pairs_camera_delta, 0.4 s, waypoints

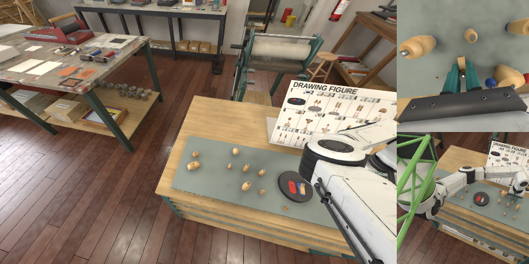R 613 187 558, 0 62 79, -98 -16 13, 16. Base. Camera 1422, 0 -62 -79

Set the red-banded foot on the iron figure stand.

position x=+0 y=-8 z=-11 rotation rx=+0.3 ry=-0.1 rz=-0.5 grip=-16 | base forward=+0 left=+0 turn_left=+0.0
